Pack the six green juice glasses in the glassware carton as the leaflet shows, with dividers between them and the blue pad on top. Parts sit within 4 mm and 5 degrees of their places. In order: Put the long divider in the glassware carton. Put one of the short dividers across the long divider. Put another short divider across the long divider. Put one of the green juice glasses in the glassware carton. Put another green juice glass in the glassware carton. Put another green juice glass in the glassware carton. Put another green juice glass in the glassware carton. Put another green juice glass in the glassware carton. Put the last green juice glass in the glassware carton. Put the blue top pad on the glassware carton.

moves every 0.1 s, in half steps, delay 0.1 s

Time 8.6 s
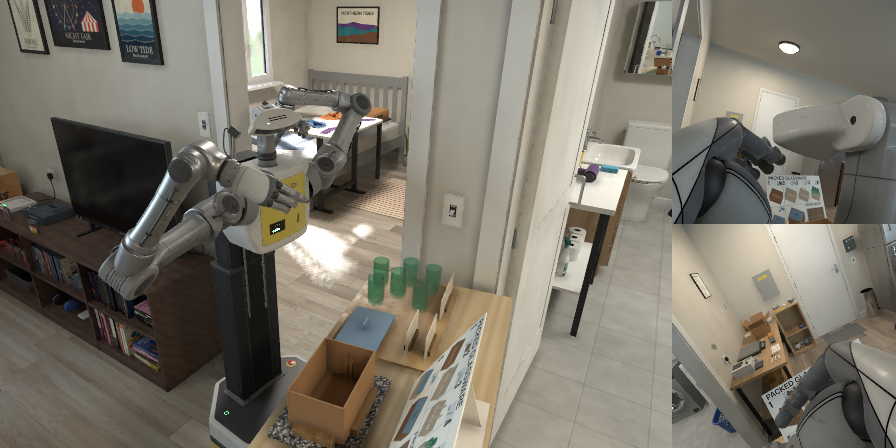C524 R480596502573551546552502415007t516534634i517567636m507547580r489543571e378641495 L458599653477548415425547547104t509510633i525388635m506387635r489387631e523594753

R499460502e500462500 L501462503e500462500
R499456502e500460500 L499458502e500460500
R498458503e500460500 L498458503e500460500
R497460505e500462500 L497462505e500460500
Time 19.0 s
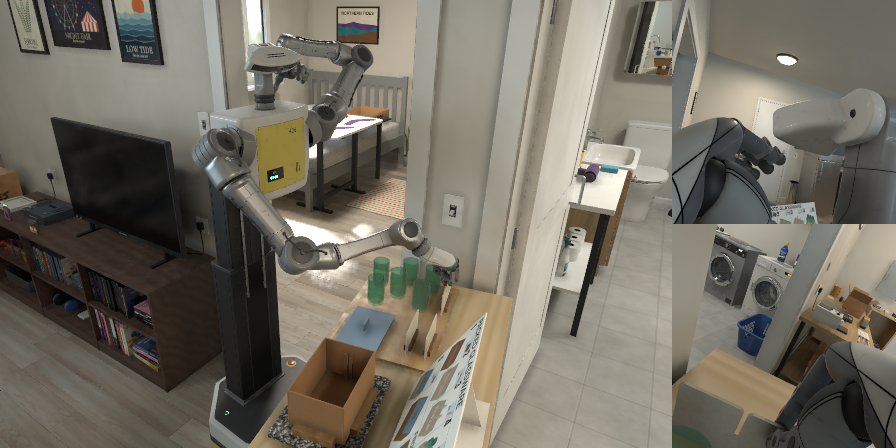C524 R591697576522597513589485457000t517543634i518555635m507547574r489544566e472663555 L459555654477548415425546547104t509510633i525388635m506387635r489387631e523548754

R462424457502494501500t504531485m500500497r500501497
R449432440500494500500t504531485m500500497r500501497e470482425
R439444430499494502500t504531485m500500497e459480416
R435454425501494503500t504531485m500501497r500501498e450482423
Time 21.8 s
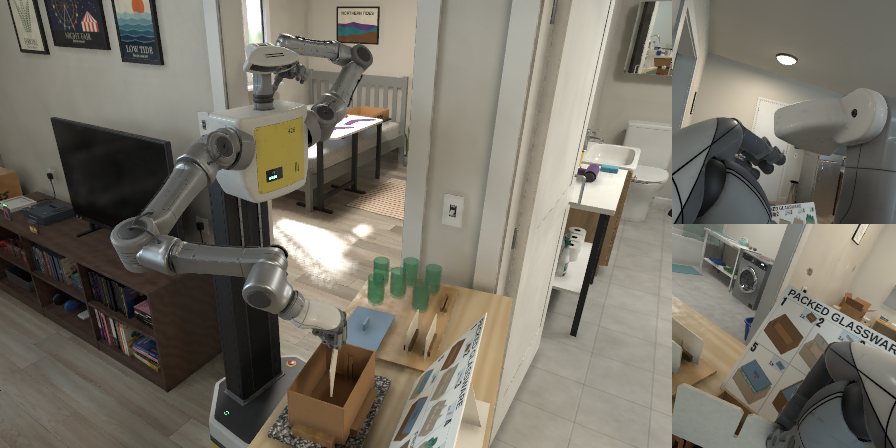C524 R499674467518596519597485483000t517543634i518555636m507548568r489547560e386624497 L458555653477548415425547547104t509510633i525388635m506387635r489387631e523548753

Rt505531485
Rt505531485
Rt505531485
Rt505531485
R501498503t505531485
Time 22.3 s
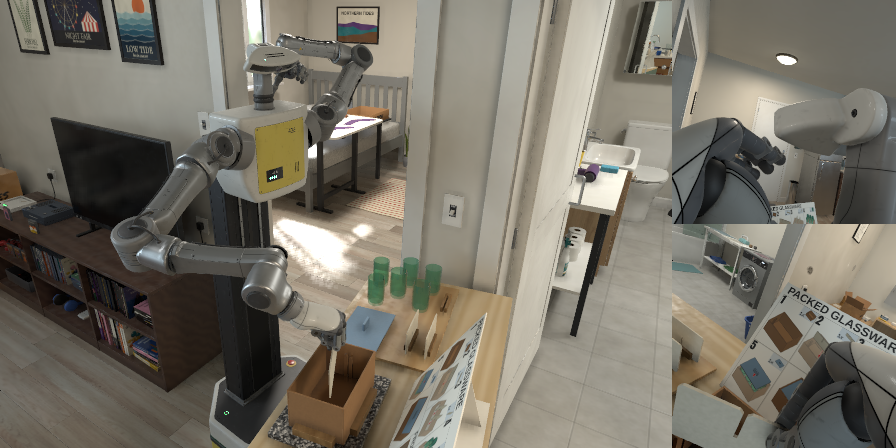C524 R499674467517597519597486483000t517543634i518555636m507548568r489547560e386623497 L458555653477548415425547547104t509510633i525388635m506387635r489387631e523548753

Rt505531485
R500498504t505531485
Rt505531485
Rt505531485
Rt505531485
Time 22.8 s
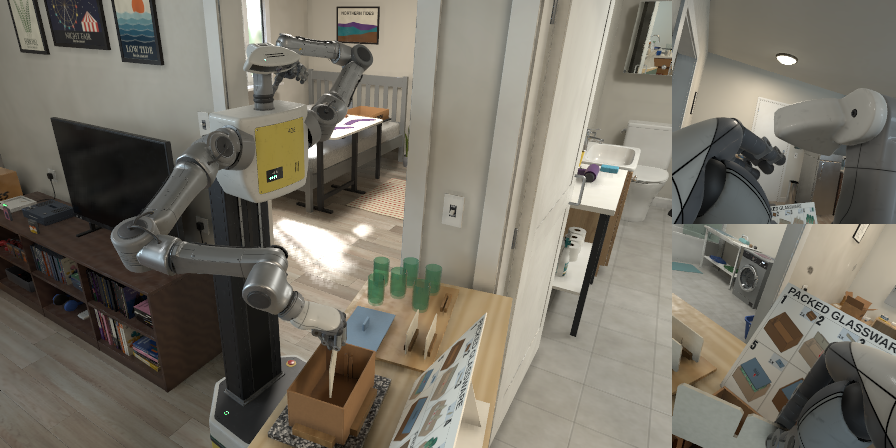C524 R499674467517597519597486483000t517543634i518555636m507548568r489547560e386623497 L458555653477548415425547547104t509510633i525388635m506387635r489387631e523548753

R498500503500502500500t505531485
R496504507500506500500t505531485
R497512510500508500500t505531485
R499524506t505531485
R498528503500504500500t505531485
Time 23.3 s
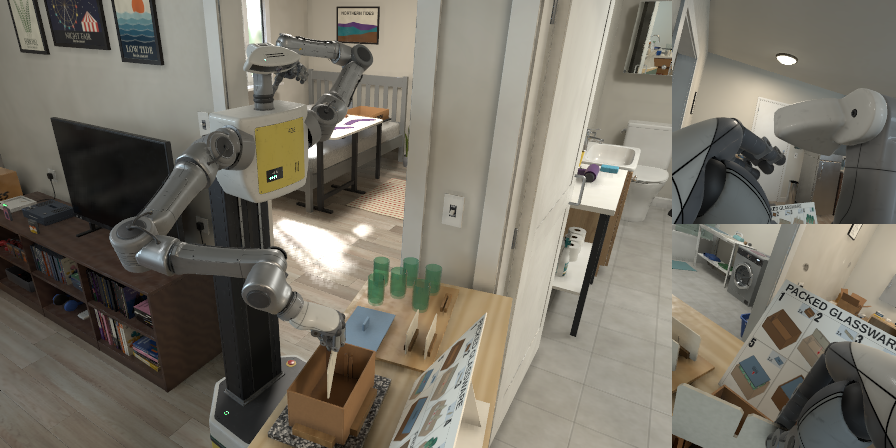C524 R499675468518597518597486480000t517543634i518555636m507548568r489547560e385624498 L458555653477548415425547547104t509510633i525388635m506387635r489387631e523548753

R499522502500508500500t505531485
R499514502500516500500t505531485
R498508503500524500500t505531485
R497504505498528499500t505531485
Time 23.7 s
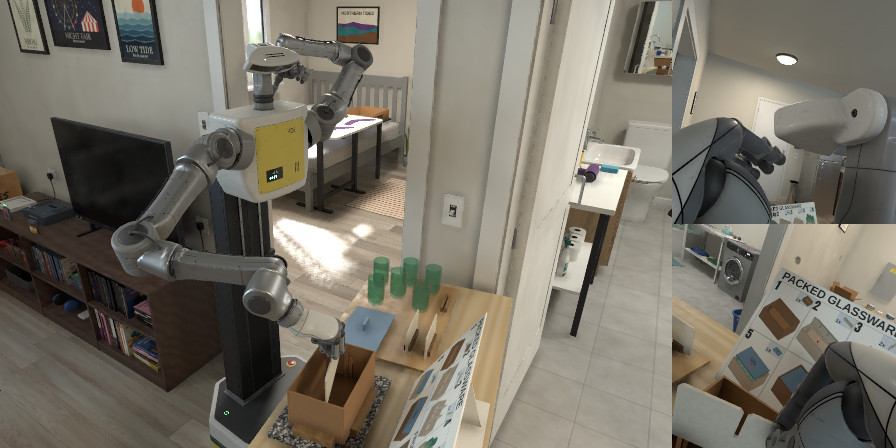C524 R499681468519597517595486473000t517543634i518555636m507548568r489547560e384628499 L458555653477548415425546547104t509510633i525388635m506387635r489387631e523548753

R497502505498530499500t505531485
R498502503500522500500t505531485
R499500502500510500500t505531485
Rt505531485
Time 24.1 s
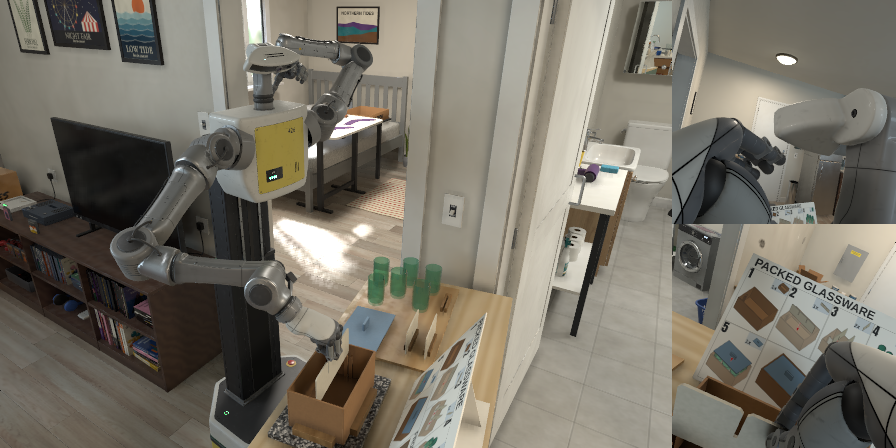C524 R498682468522597514588486455000t517543634i518555636m507548568r489547560e382633502 L458555654477548415425547547104t509510633i525388635m506387635r489387631e523548753

Rt505531485
Rt505531485
R498500503t505531485
R498502503t505531485
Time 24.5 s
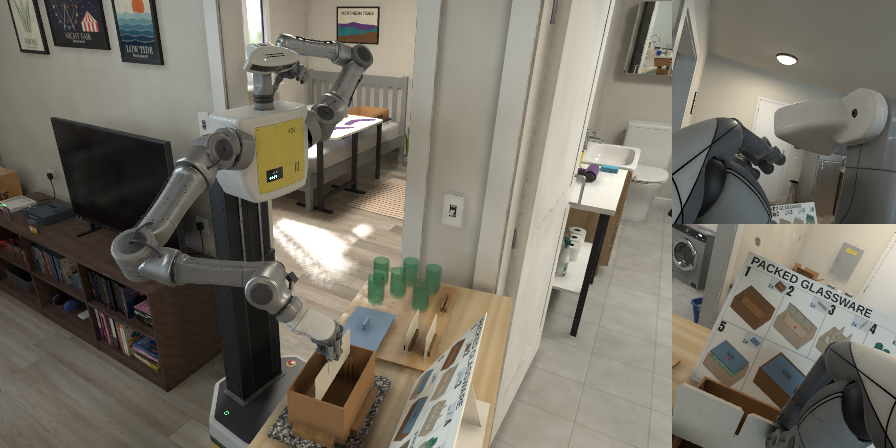C524 R499682468522597513587486453000t517543634i518555636m507548568r489547560e382633503 L458555653477548415425546547104t509510633i525388635m506387635r489387631e523548753

R498504503499500502500t505531485
R499506502t505531485
R499508502t505531485
R499510502t505531485
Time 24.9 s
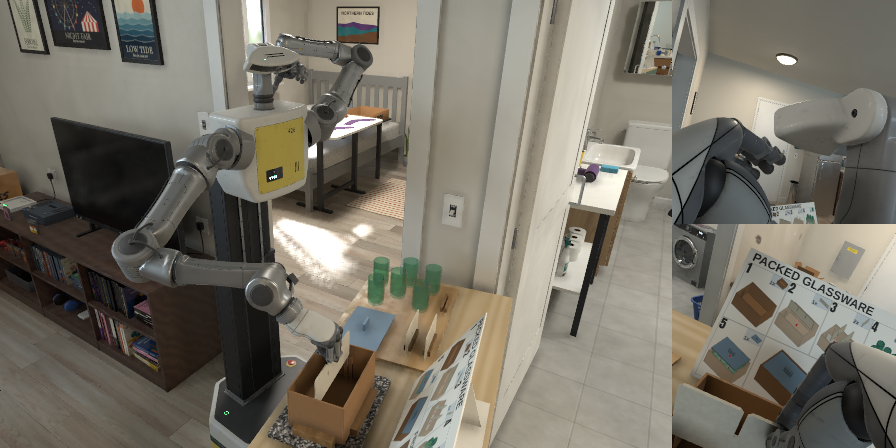C524 R498683468522597513588487453000t517543634i518555636m507548568r489547560e382634503 L458555653477548415425547547104t509510633i525388635m506387635r489387631e523548753

R499510502t505531485
R499508502t505531485
R498508503t505531485
R498506503t505531485
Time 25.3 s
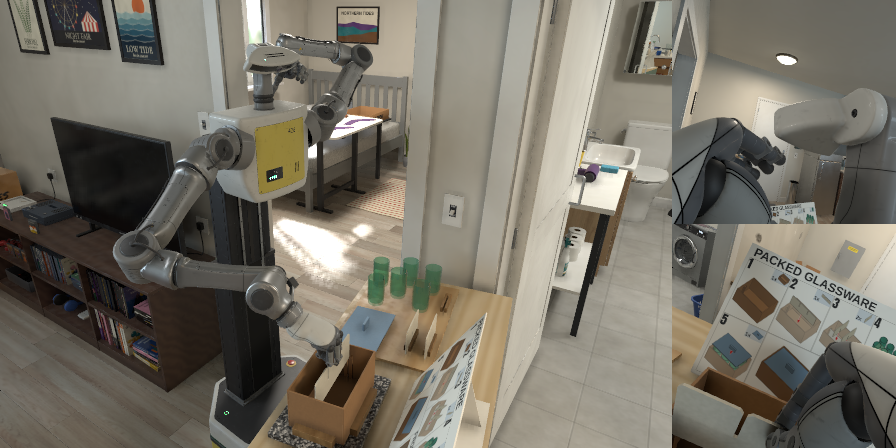C524 R498686468521597513588487453000t517543634i518555636m507548568r489547560e383635504 L458555653477548415425547547104t509510633i525388635m506387635r489387631e523548753

R501502503t505531485
Rt505531485
Rt505531485
Rt505531485
R499506502t505531485
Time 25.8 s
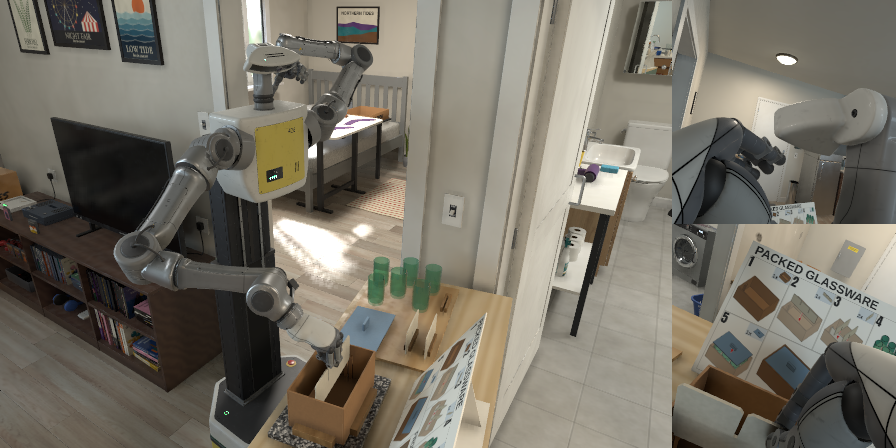C524 R499687469521597513588487453000t517543634i518555636m507548568r489547560e383636504 L458555653477548415425547547104t509510633i525388635m506387635r489387631e523548753

R497518501501500498500t505531485
R497530501t505531485
R499538502t505531485
R499542502t505531485
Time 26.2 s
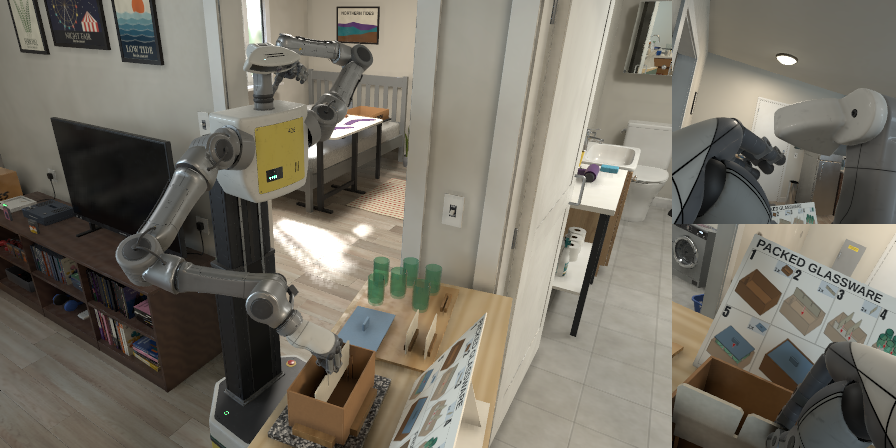C524 R498692468522597513587486453000t517543634i518555636m507548568r489547560e383638505 L458555653477548415425547547104t509510633i525388635m506387635r489387631e523548753

R499542502t505531485
R499536502t505531485
R498530503t505531485
R498518503t505531485
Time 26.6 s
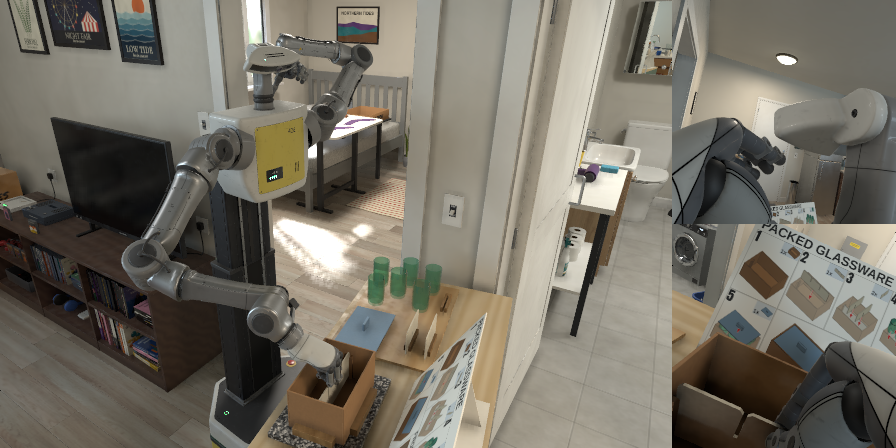C524 R499701468522597513587486453000t517543634i518555636m507548568r489547560e385643507 L458555653477548415425547547104t509510633i525388635m506387635r489387631e523548753

Rt505531485
Rt505531485
Rt505531485
Rt505530486i506471485
Rt502515494i502485494
R499500502t500499500i500499500
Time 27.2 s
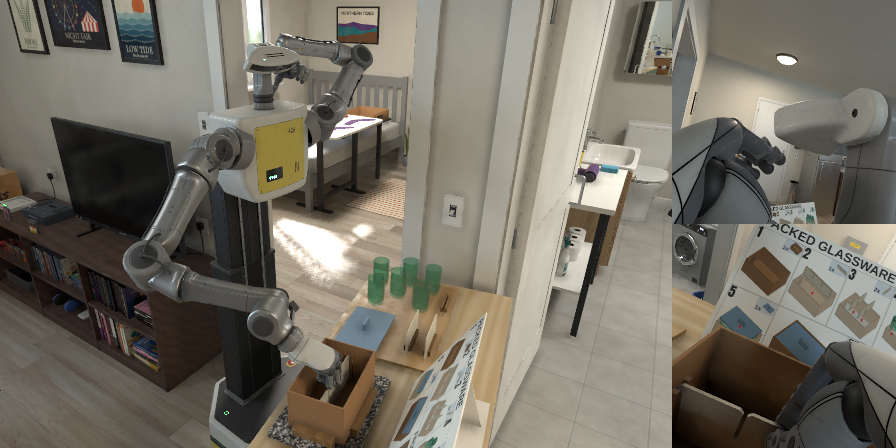C524 R498702469522597513587486453000t517543634i518555636m507548568r489547560e385644507 L458555654477548415425547547104t509510633i525388635m506387635r489387631e523548753

Ri500501500
Rt500499500
Ri500501500
R499498502t500500499i500503500
Rt499496499i499508499m500500501r500499501
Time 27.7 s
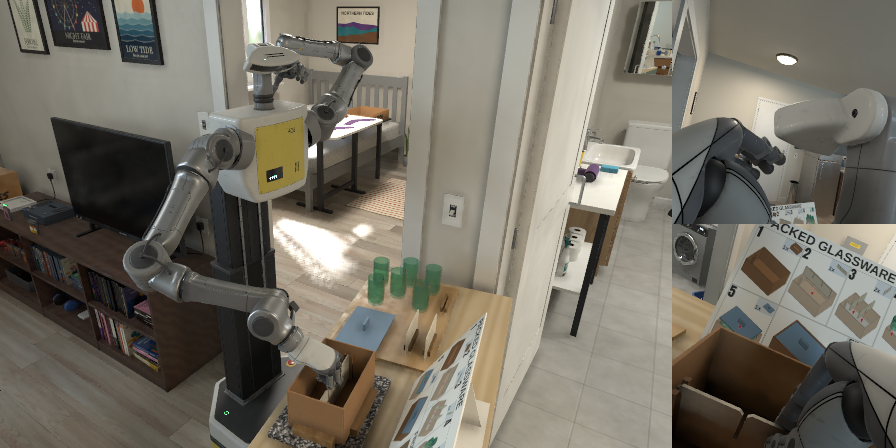C524 R499702469522597513587486453000t517540634i518556636m507548568r489547560e385644507 L458555653477548415425547547104t509510633i525388635m506387635r489387631e523548753

Rt499492500i499513498m500499506r500498505
Rt498492500i498514498m500498508r500497507
Rt499496501i499507500m500499507r500497507
R499484502t500501500i499501501m500501504r500499506
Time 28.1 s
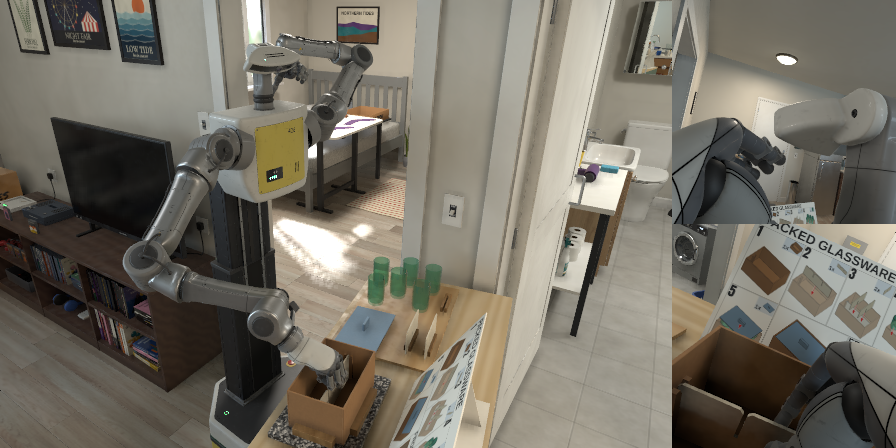C524 R498702469522597513587486453007t516533634i517566634m507547573r489545565e385644507 L458555653477548415425547547104t509510633i525388635m506387635r489387631e523548753

R499462502i500497501m500501504
R499448502t500502500m500500502
R499444502m500500502r500500501
R510450515495500501500m500500502r500500501
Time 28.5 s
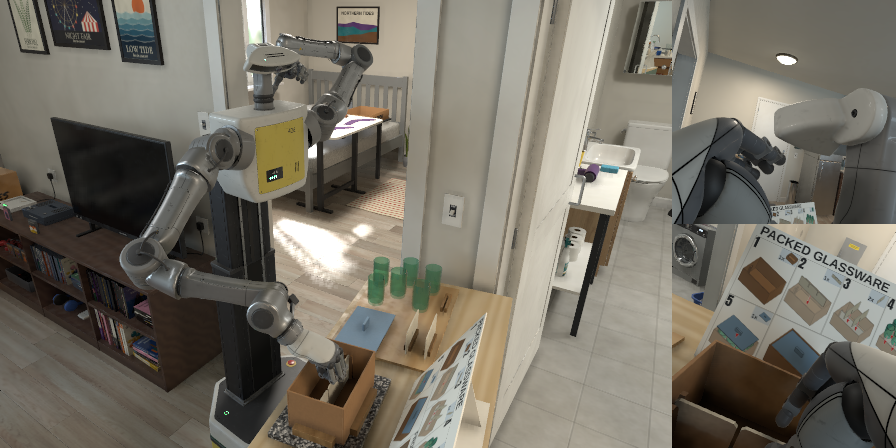C524 R499697468522597513587486453008t516534634i516568635m507547578r489544570e384641506 L458555653477548415425547547104t509510633i525388635m506387635r489387631e523548753

R528462532491500504500
R548474553487498506500
R564480569481498510500
R572486579479498509500
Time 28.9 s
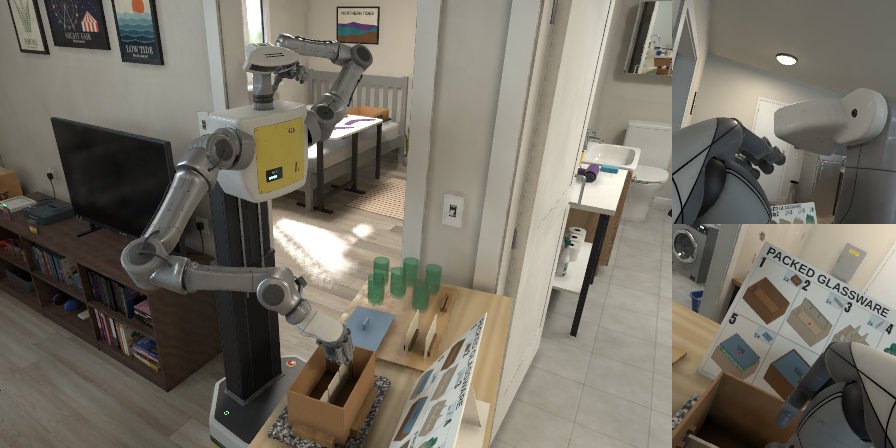C524 R503688473520598508588486454007t516534634i517567635m507547580r489544571e387642506 L458555653477548415425547547104t509510633i525388635m506387635r489387631e523548753

R574490580479498509500
R572494579478498510500e585536512
R571496581478498510500e591530514
R571500581481498510500
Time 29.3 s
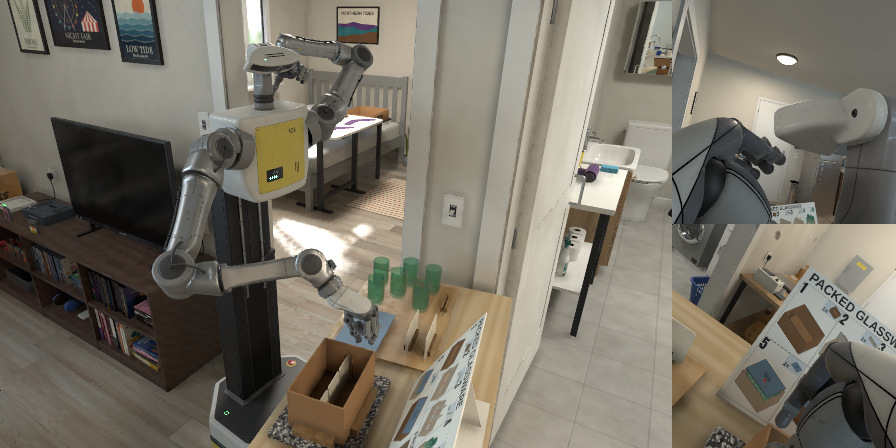C524 R520686491512599491590485458007t516534634i517567635m507547580r489544571e404651508 L458555654477548415425547547104t509510633i525388635m506387635r489387631e523548753

R572504579481498510500
R572506579479498509500
R572510579479498509500
R569518577479498509500
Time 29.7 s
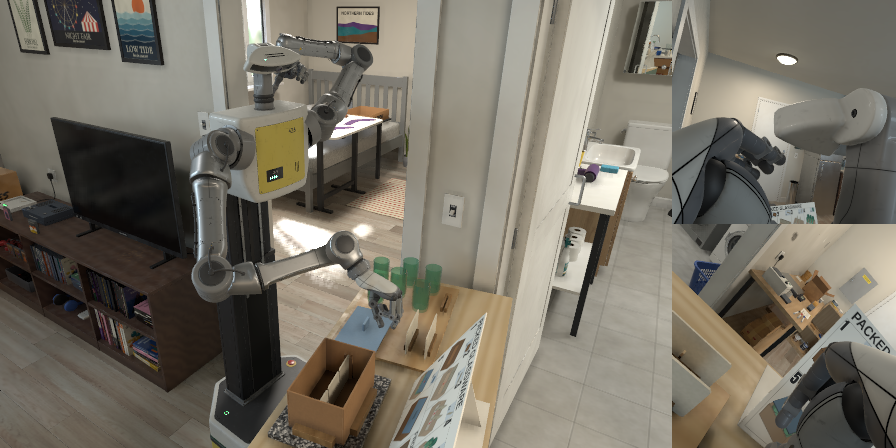C524 R534686505506597478591485461007t516534634i517567635m507547580r489544571e425658514 L458555654477548415425547547104t509510633i525388635m506387635r489387631e523548753

R565524572479498509500e590510540
R550528557483498509500e571504534
R530532536487498506500
R512524519
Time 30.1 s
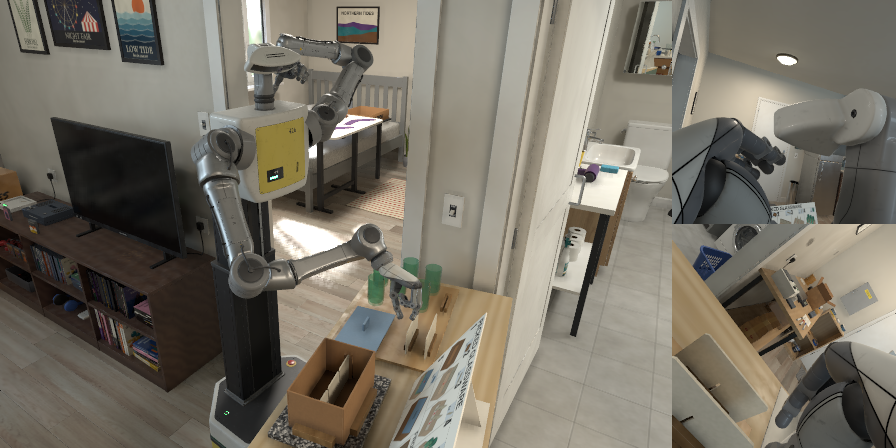C524 R550691522499592462593486465007t516534634i517567635m507547580r489544571e444660523 L459555654477548415425547547104t509510633i525388635m506387635r489387631e523548753

R501510505
hold
hold
hold
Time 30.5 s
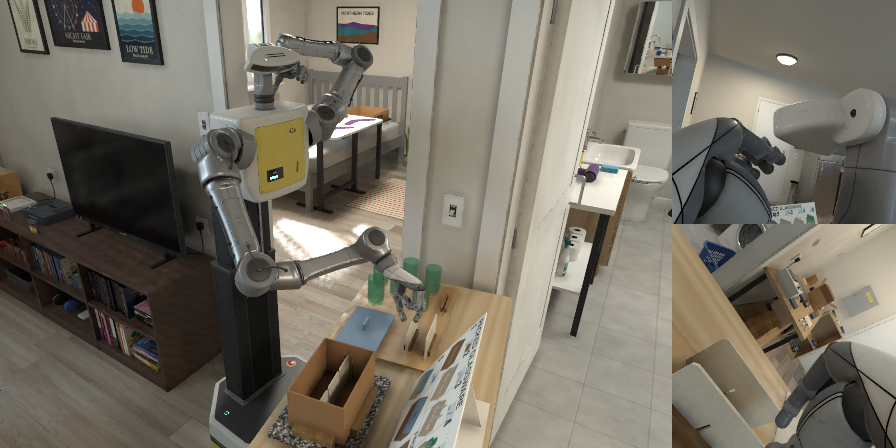C524 R552695524498591459593487465007t516534634i517567635m507547580r489544571e446662526 L459555654477548415425547547104t509510633i525388635m506387635r489387631e523548754

hold
hold
R497498498
hold
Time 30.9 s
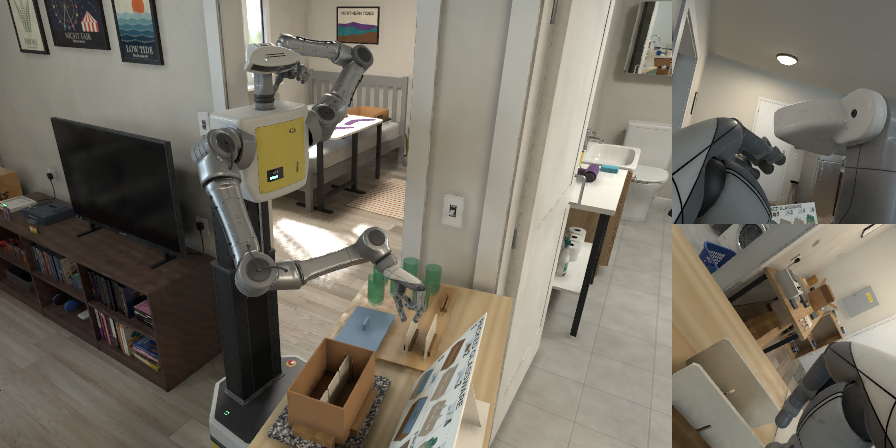C524 R552695524498591459593487465007t516534634i517567635m507547580r489544571e446662526 L459555654477548415425546547104t509510633i525388635m506387635r489387631e523548753

hold
hold
R498502499
R499518502498500499500
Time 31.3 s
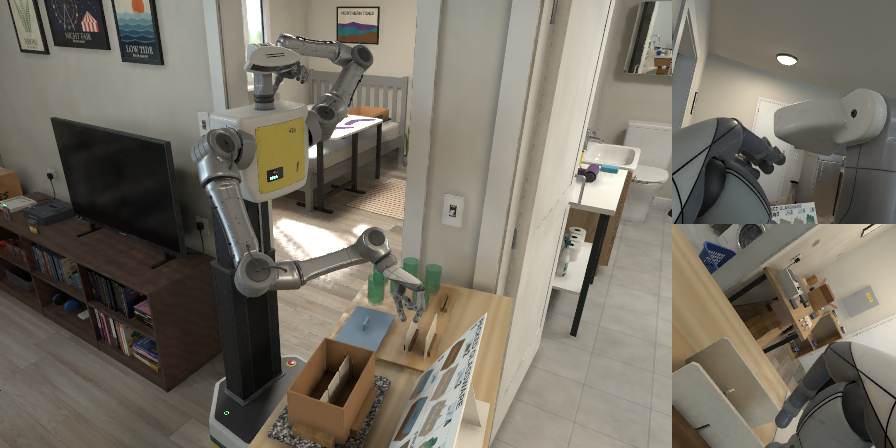C524 R552695524498591459593486465007t516534634i517567635m507547580r489544571e446661526 L459555654477548415425547547104t509510633i525388635m506387635r489387631e523548754

R501534503t500501500i500499500
R499538502t501504500i501495500
R498534499500498500500
R497522498t501504500i501495500
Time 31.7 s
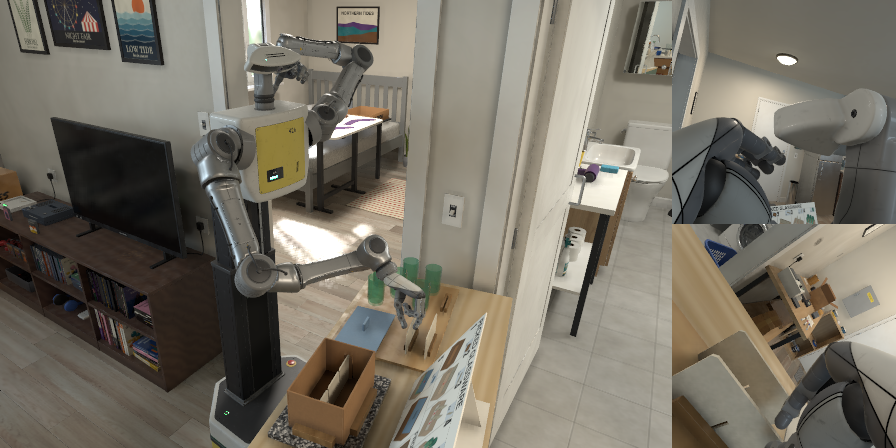C524 R553702524498591458593486466003t516536634i517564636m507547580r489544571e446663528 L459555654477548415425547547104t509510633i525388635m506387635r489387631e523548753

Rt500504500i500495500
Rt501504500i500495500
Ri500495500
Rt501504500i501496500
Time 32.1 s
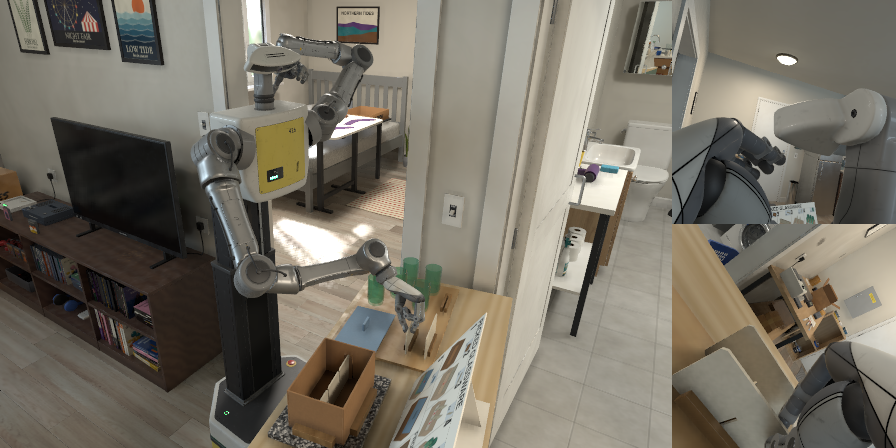C524 R553704524498591458593486466000t517540634i517559636m507547580r489544571e445664528 L459555654477548415425547547104t509510633i525388635m506387635r489387631e523548753

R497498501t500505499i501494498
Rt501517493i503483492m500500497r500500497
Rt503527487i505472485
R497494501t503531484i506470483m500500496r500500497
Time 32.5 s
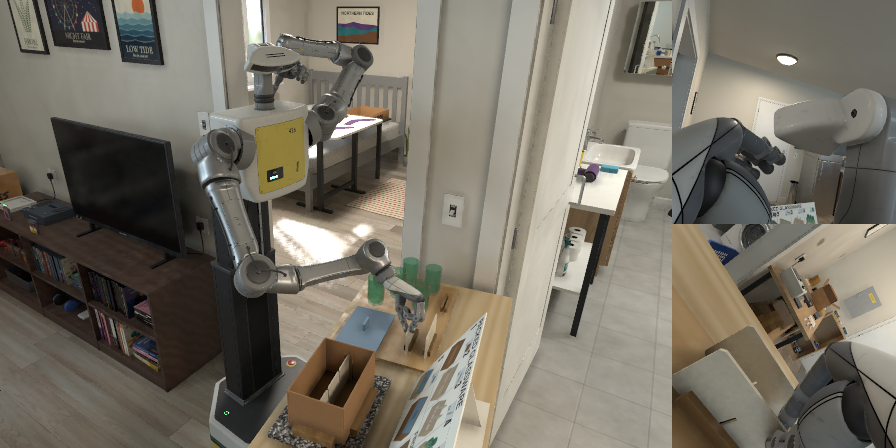C524 R553704524498591458593486466000t517543634i518556635m507547579r489544570e445664528 L459555654477548415425547547104t509510633i525388635m506387635r489387631e523548753

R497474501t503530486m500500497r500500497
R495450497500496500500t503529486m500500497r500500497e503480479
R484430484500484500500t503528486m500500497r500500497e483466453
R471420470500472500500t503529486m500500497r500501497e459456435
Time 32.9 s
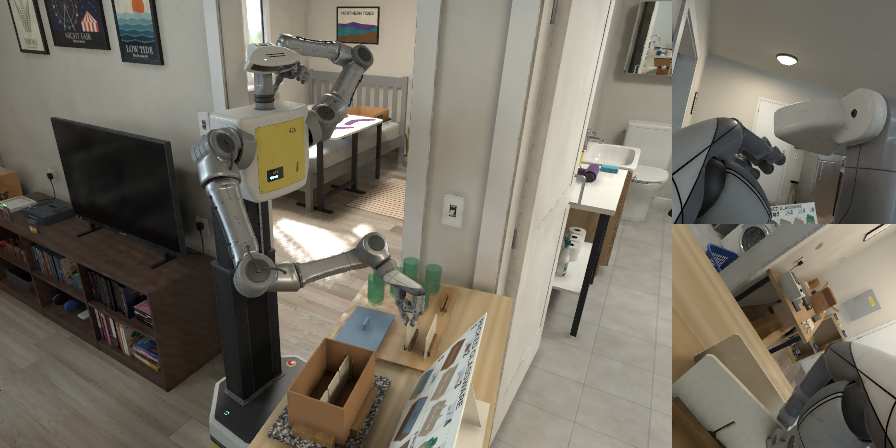C524 R552697524500591458594486469000t517543634i518556635m507547575r489544566e445662526 L459555654477548415425546547104t509510633i525388635m506387635r489387631e523548753

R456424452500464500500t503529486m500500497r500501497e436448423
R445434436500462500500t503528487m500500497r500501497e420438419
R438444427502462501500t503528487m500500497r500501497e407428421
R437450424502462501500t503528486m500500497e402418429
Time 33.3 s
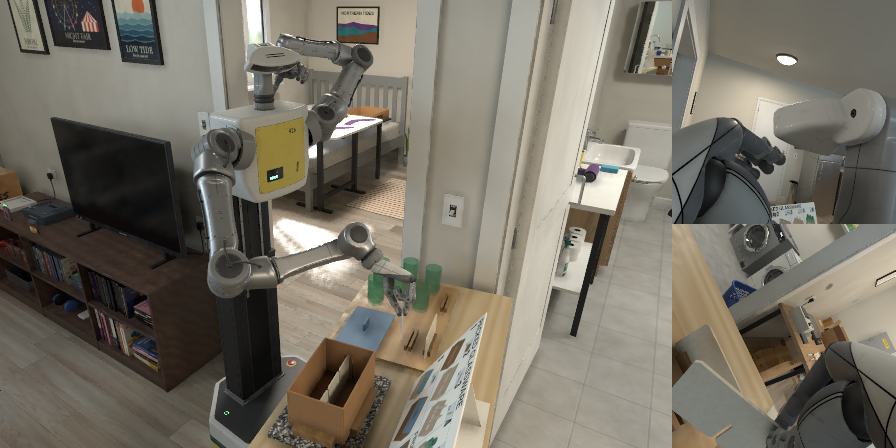C524 R545683514509590458599486491000t518544633i518556635m507547572r489545563e432651510 L458555654477548415425547547104t509510633i525388635m506387635r489387631e523548753

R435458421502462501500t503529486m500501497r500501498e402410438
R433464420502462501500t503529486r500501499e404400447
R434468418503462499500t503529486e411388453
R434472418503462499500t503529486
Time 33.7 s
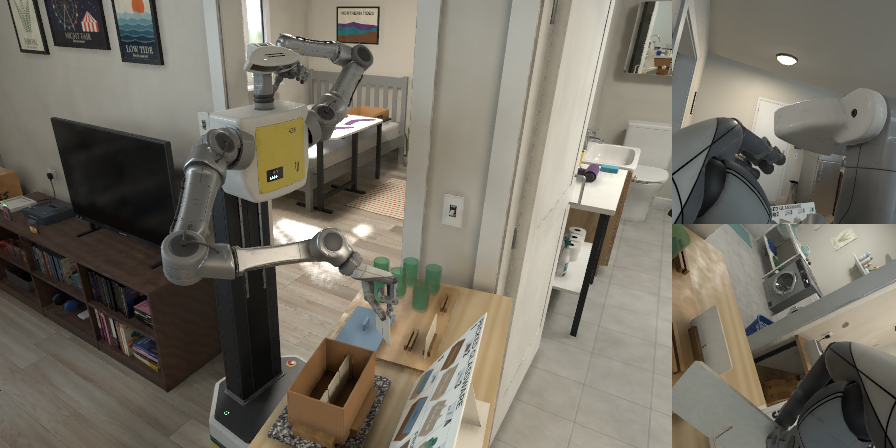C524 R530673495521591463596487523000t517544633i518556635m507548568r489546560e411632497 L458555654477548415425547547104t509510633i525388635m506387635r489387631e523548754

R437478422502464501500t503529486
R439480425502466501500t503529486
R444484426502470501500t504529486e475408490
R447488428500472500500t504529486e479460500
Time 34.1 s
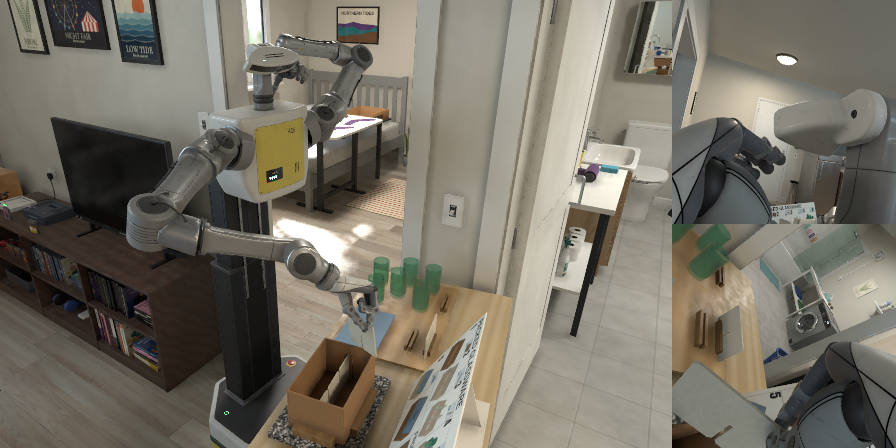C524 R517669479530591470587487548000t517544633i518556635m507548568r489546560e398606490 L458555653477548415425547547104t509510633i525388635m506387635r489387631e523548754

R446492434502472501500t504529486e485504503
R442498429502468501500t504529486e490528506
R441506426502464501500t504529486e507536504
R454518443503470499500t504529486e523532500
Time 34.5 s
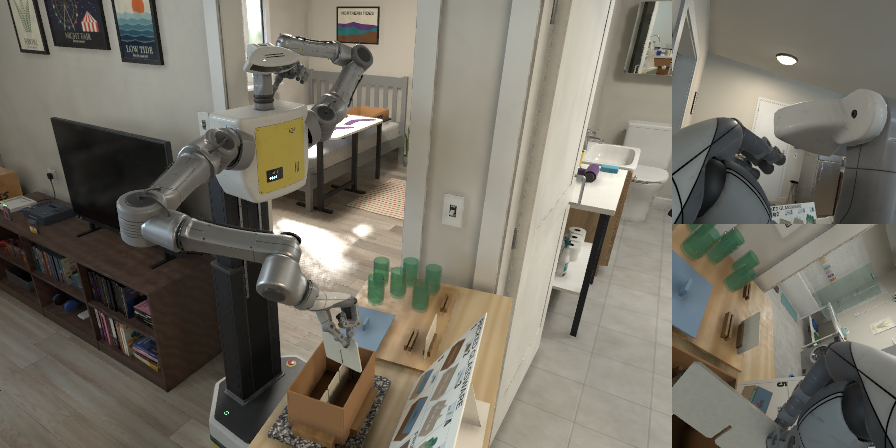C524 R507669465535591477576487564000t517544633i518556635m507548568r489546560e394604491 L458555654477548415425547547104t509510633i525388635m506387635r489387631e523548753

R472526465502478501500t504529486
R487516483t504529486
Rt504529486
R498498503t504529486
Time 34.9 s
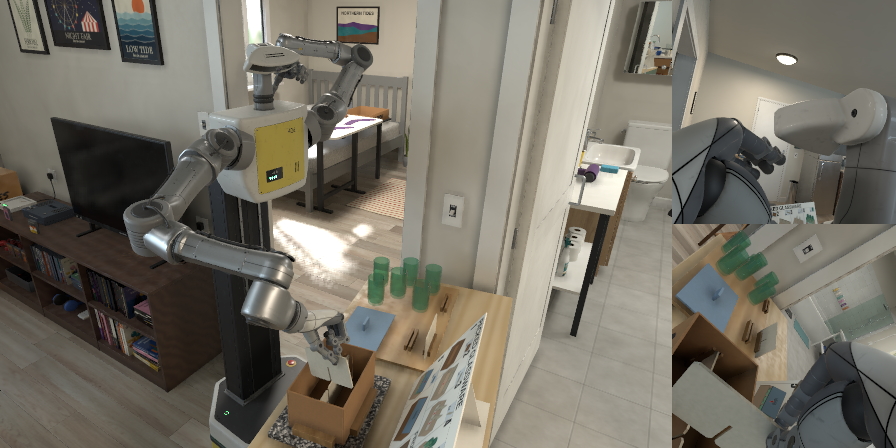C524 R500673456539591484564486576000t517544633i518556635m507548568r489546560e398610491 L458555653477548415425546547104t509510633i525388635m506387635r489387631e523548753

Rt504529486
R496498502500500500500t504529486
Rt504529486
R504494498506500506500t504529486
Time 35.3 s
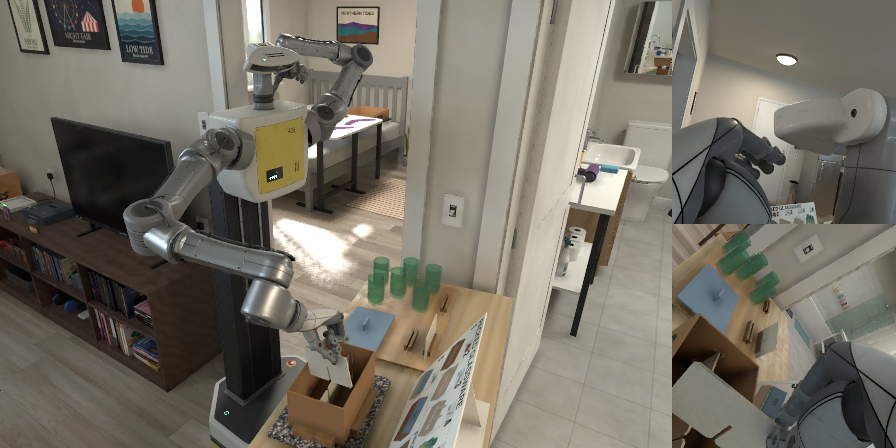C524 R500673457538591484564487576000t517544633i518556635m507548568r489546560e397609491 L458555653477548415425547547104t509510633i525388635m506387635r489387631e523548754

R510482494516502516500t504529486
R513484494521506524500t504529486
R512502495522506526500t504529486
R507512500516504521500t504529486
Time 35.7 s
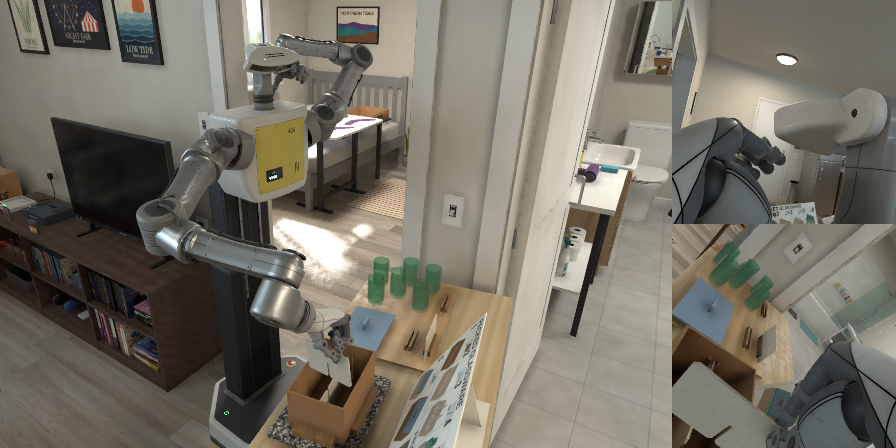C524 R501671455526596494568486572000t517544633i518556635m507548568r489546560e405609490 L458555653477548415425547547104t509510633i525388635m506387635r489387631e523548753

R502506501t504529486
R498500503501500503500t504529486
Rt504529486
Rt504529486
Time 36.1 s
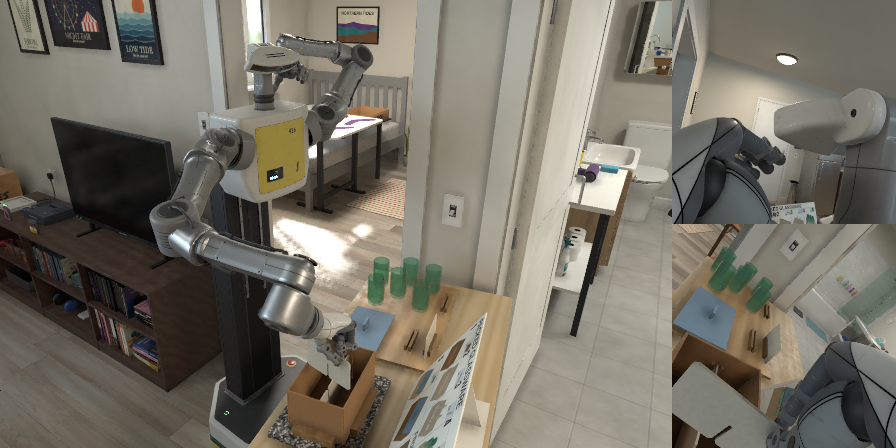C524 R502673455519598499569487571000t517544633i518556635m507548568r489546560e412609490 L458555653477548415425547547104t509510633i525388635m506387635r489387631e523548754

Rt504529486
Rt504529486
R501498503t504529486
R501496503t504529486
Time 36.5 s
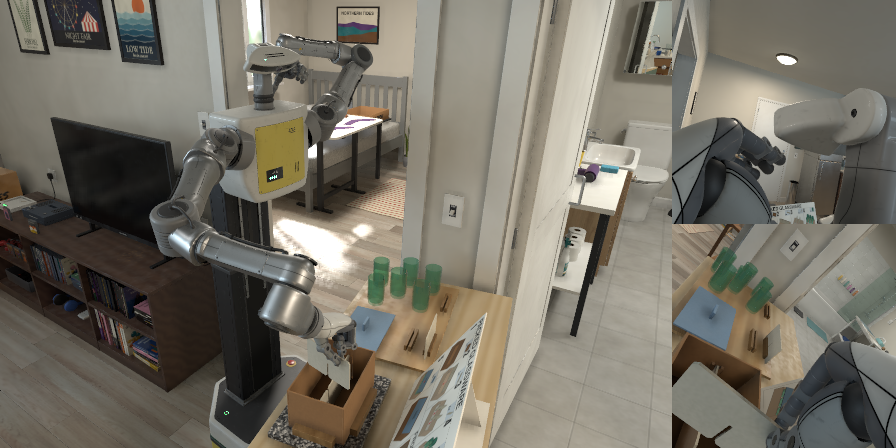C524 R502673455519598499569487571000t517544633i518556635m507548568r489546560e412609490 L458555653477548415425547547104t509510633i525388635m506387635r489387631e523548754

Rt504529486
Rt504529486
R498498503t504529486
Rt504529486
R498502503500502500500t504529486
